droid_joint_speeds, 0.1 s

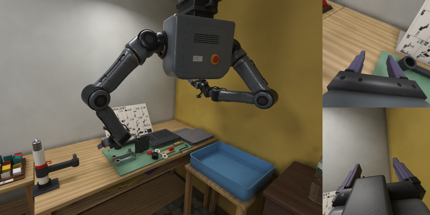R joints -44 20 -10 138 19 20 3, 376 -237 1286, 92 8 39, 6 -100 6, 94. L joints -19 49 -53 88 55 -31 -114, 292 469 859, 69 44 -57, 53 -85 0, 63. Torso joints 717. Base. Camera -765 469 1394, 90 -34 -26, -35 -94 2

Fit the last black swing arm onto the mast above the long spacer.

[0.00, 0.00, -0.01, 0.00, 0.00, 0.00, -0.01, 0.00, -0.01, 0.01, 0.00, 0.00, 0.00, 0.00, 0.01, 0.33, 0.000, -0.073, 0.029, -0.54]
